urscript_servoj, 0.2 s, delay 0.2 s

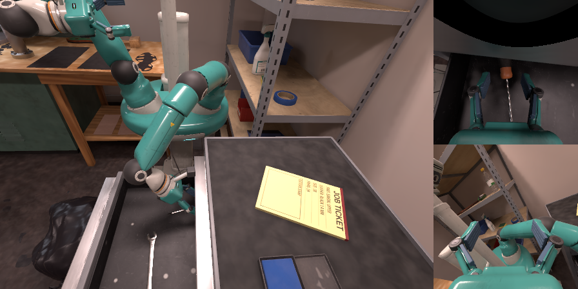R joints 4 0 112 68 100 96, 317 -80 536, -24 97 6, 84 24 -48, 96. L joints -24 78 63 -52 84 148, 543 88 36, -5 67 -74, 100 8 0, 62. Torso joints 528. Camera 945 83 638, -75 12 -65, 9 99 7
servoj([0.0669, 0.0029, 1.9633, 1.1860, 1.7456, 1.6807]) # right
rq_move(0) # right
servoj([-0.4205, 1.3612, 1.0995, -0.9085, 1.4626, 2.5765]) # left
rq_move(91) # left
set_torso([0.528])

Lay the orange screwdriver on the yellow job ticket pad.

servoj([-0.4010, 1.3708, 1.1175, -0.9259, 1.4342, 2.5921]) # left
